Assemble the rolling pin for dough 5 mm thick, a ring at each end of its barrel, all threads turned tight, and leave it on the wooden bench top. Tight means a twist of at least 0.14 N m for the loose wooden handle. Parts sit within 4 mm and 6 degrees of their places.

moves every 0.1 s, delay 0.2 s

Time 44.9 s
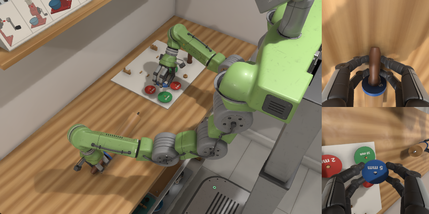C548 R496767524469580448447440440046t520469646i518531646m482531646r482469646e576725509 L434785425509598516417499556020t518516646i518480645m482481646r482515646e504731408

R461501458482503511500
R463501459483503511500
R468501466485503509500
R476501474489503507500
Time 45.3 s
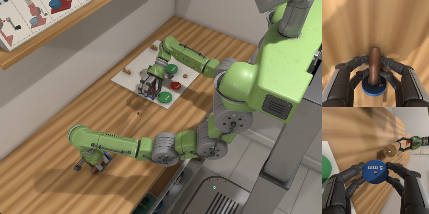C548 R479766505456557431456419461046t520469646i518531646m482531646r482469646e572729507 L434785425509598516417499556020t518516646i518480645m482481646r482515646e504731407

R486501485494502505500
hold
hold
hold
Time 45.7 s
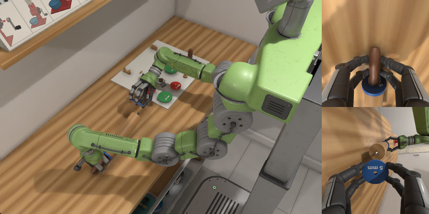C548 R472766498451546426461413471046t520469646i518531646m482531646r482469646e570731506 L434785425509598516417499556020t518516646i518480645m482481646r482515646e504731407

R505501494i501467487m501467488r501534488 Li500533484
R509502488499500500500i501467487m501467488r501534488
R510503484i501467487m501467488r501534488
R509502483i501467488m501467488r501534488
